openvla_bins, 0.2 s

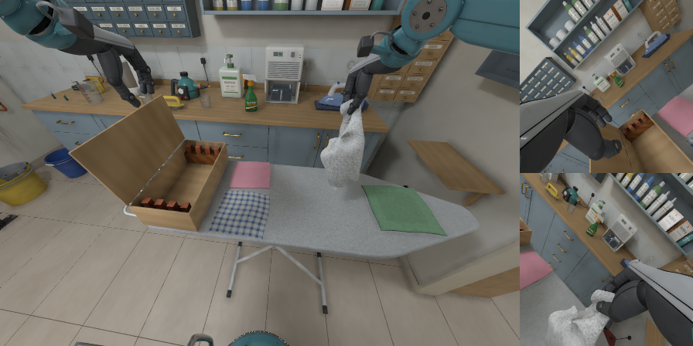R 233 -165 446, 0 73 68, 0 -68 73, 0, tips 16 42 123, 21 56 124, 4 55 124. L -256 -170 373, 3 58 82, -9 81 -57, 36, tips 15 -21 124, 21 -72 126, 4 -72 125. Base. Head 6 43. Camera 1397, 0 -73 -68

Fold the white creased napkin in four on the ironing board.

126 119 127 127 129 129 0 128 128 128 128 128 128 128 128 128 128 128 128 128 128 128 96 128 128 128 128 128 128 128 128 128 128 128 128 128 128
